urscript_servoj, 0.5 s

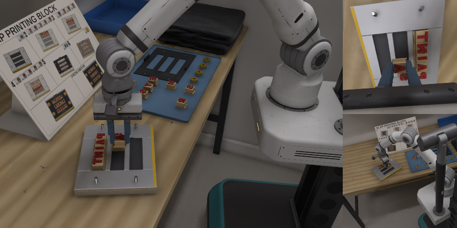R joints -32 37 92 0 51 113, 553 307 71, 0 0 -100, 99 15 0, 25. Torso joints 434. Camera 397 988 655, 4 -81 -59, -100 -8 5
servoj([-0.5564, 0.6462, 1.6120, 0.0006, 0.8854, 1.9796])
rq_move(197)
set_torso([0.434])

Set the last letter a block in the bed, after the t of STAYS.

servoj([-0.5619, 0.6612, 1.5870, 0.0030, 0.8885, 1.9721])
rq_move(211)
